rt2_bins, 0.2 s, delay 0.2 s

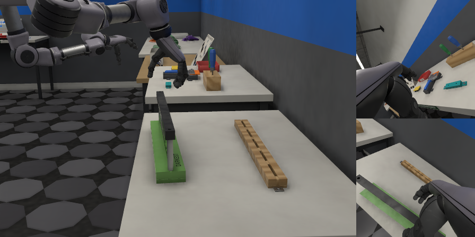R 374 -399 243, -26 28 -92, 87 -35 -35, 70, tips 15 4 124, 24 89 126, 5 89 125, -15 89 121, -37 88 109. L 599 334 227, 55 25 -80, -80 -11 -59, 96, tips 15 12 123, 26 -105 124, 5 -106 125, -16 -106 122, -40 -102 103. Base. Camera -255 -1471 472, 51 81 -28, 84 -54 -2

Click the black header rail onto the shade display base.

1 128 128 128 128 128 128 70 128 128 128 128 128 128 128 128 128 128 128 128 128 128 128 128 128 128 128 128 128 0 128 128 128 128 128 128 128 128 128 128 128 128 128 128 128 128 128 128
